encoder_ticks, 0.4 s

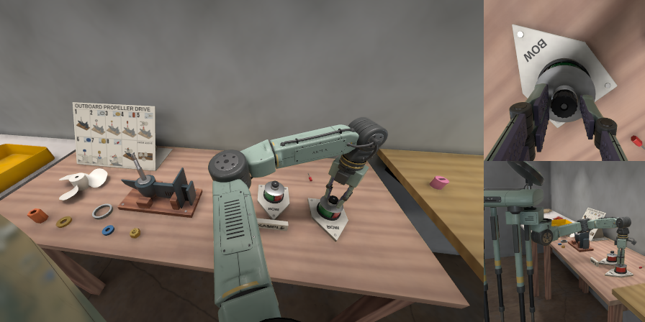R joints -46 93 78 99 -95 -101 143, 737 -27 91, 0 0 -100, 29 96 0, 35. Torso joints 618. Base. Camera 230 44 560, 68 40 -61, 51 -86 0
1521,3107,2935,3173,966,897,3677,35,618,0,0,2048

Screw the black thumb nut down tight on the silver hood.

1517,3125,2955,3176,953,919,3062,35,620,0,0,2048
